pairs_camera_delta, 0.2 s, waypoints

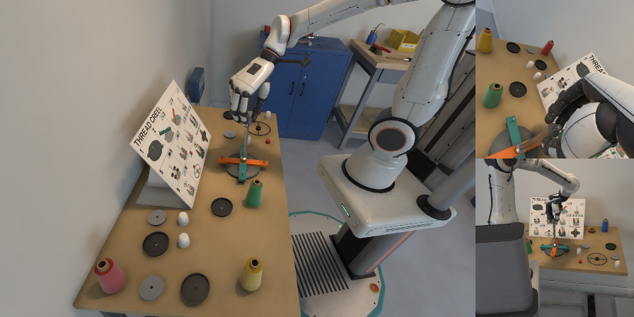R 38 -139 812, -8 75 66, -76 39 -52, 21, tips 21 44 176, 33 87 178, 9 87 178, -14 57 94, -30 55 85. Base. Camera 666, 8 -74 -66

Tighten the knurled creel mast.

position x=+0 y=+0 z=+0 rotation rx=-0.8 ry=+7.5 rz=+6.6 grip=-5 thumb thumb_x=+0 thumb_y=+3 thumb_z=+0 index index_x=+0 index_y=-4 index_z=+0 middle middle_x=+0 middle_y=+1 middle_z=+0 ring ring_x=+0 ring_y=+1 ring_z=+0 little little_x=+0 little_y=+1 little_z=-1 | base forward=+0 left=+0 turn_left=+0.0
